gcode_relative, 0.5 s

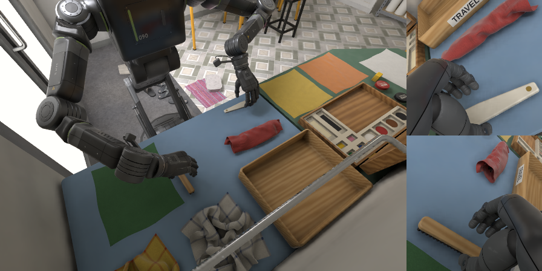R 539 -153 58, 0 0 -100, -4 100 0, 41, tips 15 19 124, 21 75 126, 4 75 125, -13 75 122, -27 77 109. L 373 244 42, 0 0 -100, -100 1 0, 53, tips 15 -13 125, 21 -81 126, 4 -81 126, -13 -82 122, -28 -84 109. Base. Camera 824 -219 663, -50 28 -82, 52 85 -2

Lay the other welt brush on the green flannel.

T1 G91 G1 X0.5 Y0.5 Z-26.4 A0.0 B0.1 C0.8 S41.2
T2 G91 G1 X0.6 Y0.4 Z-23.2 A0.0 B0.2 C-2.5 S52.9
